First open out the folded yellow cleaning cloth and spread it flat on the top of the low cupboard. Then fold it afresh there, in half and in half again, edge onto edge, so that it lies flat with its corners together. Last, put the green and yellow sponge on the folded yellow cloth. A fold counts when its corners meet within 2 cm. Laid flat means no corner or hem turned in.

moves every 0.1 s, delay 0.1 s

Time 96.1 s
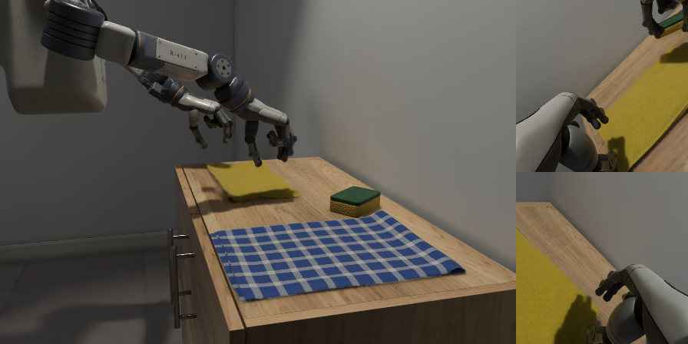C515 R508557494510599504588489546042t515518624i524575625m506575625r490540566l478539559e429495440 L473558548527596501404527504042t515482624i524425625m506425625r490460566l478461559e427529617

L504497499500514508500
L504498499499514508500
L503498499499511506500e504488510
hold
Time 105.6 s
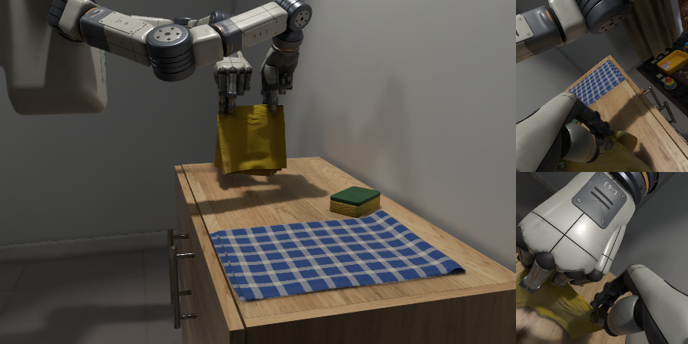C515 R508533518501600495476505597000t515537625i524550625m506551625r490542556l478542551e461502469 L484532511502599490476511596000t514461625i524450626m506448626r489457556l478459551e450490600

hold
hold
hold
hold
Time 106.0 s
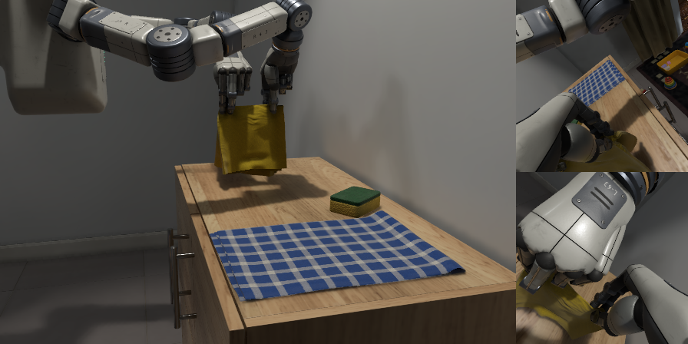C515 R508533518501600495476505597000t515537625i524550625m506551625r490542556l478542551e461502469 L484532511502599490476511596000t514461625i524450626m506448626r489457556l478459551e450490600

hold
hold
hold
hold
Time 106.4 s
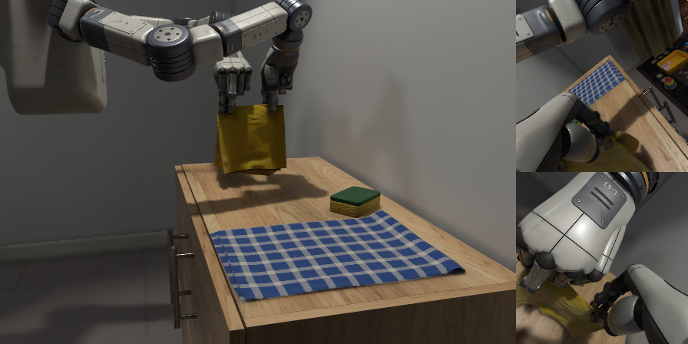C515 R508533518501600495476505597000t515537625i524550625m506551625r490542556l478542551e461502469 L484532511502599490476511596000t514461625i524450626m506448626r489457556l478459551e450490600

hold
hold
hold
hold
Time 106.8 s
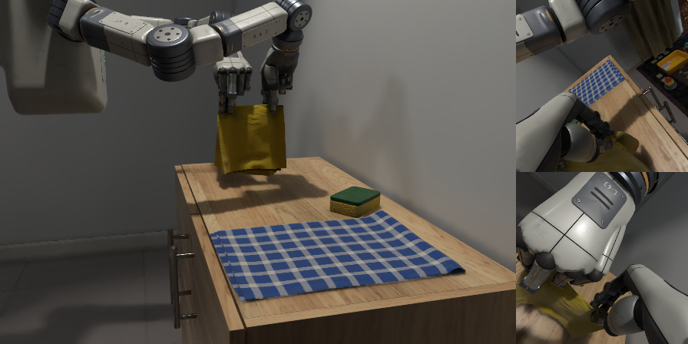C515 R508533518501600495476505597000t515537625i524550625m506551625r490542556l478542551e461502469 L484532511502599490476511596000t514461625i524450626m506448626r489457556l478459551e450490600

hold
hold
hold
hold
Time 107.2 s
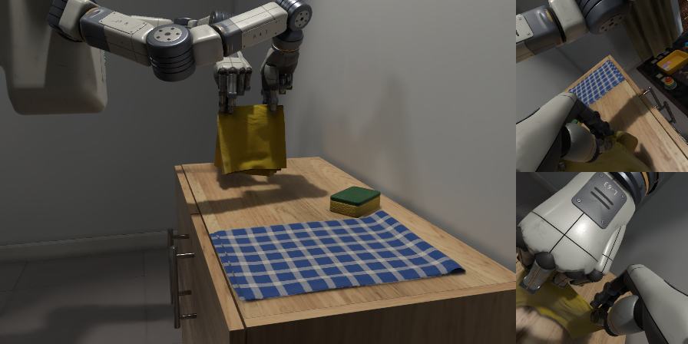C515 R508533518501600495476505597000t515537625i524550625m506551625r490542556l478542551e461502469 L484532511502599490476511596000t514461625i524450626m506448626r489457556l478459551e450490600

hold
hold
R500500502496500499500 L500501502493500498500
R499501504492500498500 L499501505487500497500
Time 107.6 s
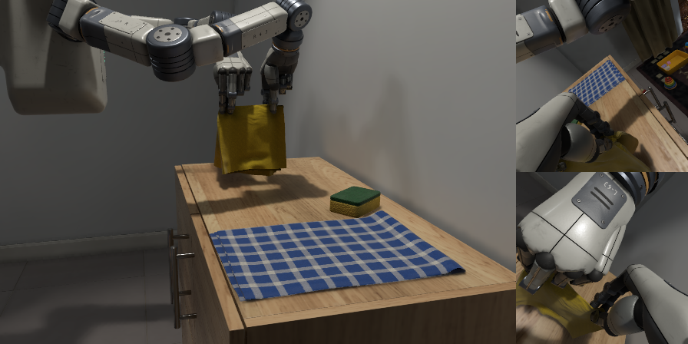C515 R508533518502600493476507597000t516537625i524550625m506551625r490542556l478542551e461502470 L484532511503599486476515596000t514461625i524450626m506448626r489457556l478459551e449491602

R499501506490500497500 L499501507484499496500
R499502506490500497500 L498502506484499496500
R499501505491500498500 L498503506484500496500
R498501505491500498500 L499502506484500496500
